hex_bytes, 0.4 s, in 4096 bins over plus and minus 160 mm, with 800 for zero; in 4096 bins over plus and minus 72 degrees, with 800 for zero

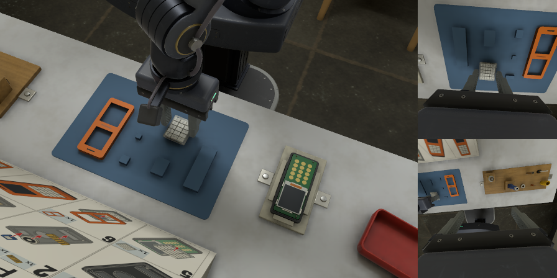R -312 311 474, 0 100 0, -92 0 40, 110. L -32 558 352, 0 100 0, -91 0 42, 40. Camera 1386, 3 87 50, 100 -3 0

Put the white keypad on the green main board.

8008008008008008000008027F8821800800800BC3
